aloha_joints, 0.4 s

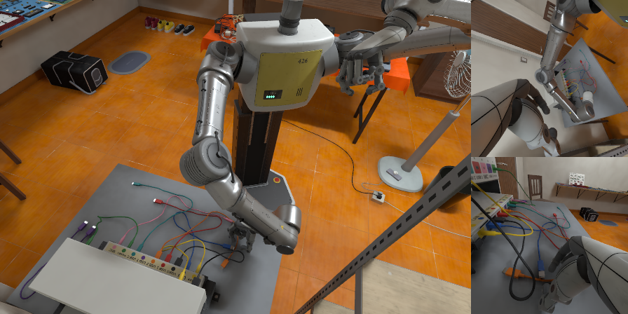R joints 79 34 -111 79 -92 92 35, 531 -246 19, 28 -34 -90, -80 -60 -3, 13, tips 16 30 122, 18 71 124, 6 47 80, -11 43 72. L joints 103 70 -46 139 107 -65 -2, 432 50 558, 52 -2 -85, 11 99 5, 16, tips 16 -28 122, 17 -74 123, 7 -47 80, -11 -43 71. Torso joints 769. Base. Camera 879 -369 923, -63 17 -76, 21 98 4
[1.804, 1.222, -0.800, 2.426, 1.870, -1.129, -0.043, 0.16, 0.016, -0.028, 0.122, 0.017, -0.074, 0.123, 0.007, -0.047, 0.080, -0.011, -0.043, 0.071, 1.380, 0.586, -1.936, 1.386, -1.612, 1.603, 0.619, 0.12, 0.016, 0.030, 0.122, 0.018, 0.071, 0.124, 0.006, 0.047, 0.080, -0.011, 0.043, 0.072, 0.769, 0.000, 0.000, 0.000]

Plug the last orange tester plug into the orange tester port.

[1.804, 1.222, -0.800, 2.426, 1.870, -1.129, -0.043, 0.16, 0.016, -0.028, 0.122, 0.017, -0.073, 0.123, 0.007, -0.047, 0.080, -0.011, -0.043, 0.071, 1.377, 0.619, -1.943, 1.328, -1.634, 1.580, 0.525, 0.12, 0.016, 0.030, 0.123, 0.018, 0.071, 0.124, 0.007, 0.047, 0.080, -0.011, 0.043, 0.072, 0.769, 0.000, 0.000, 0.000]
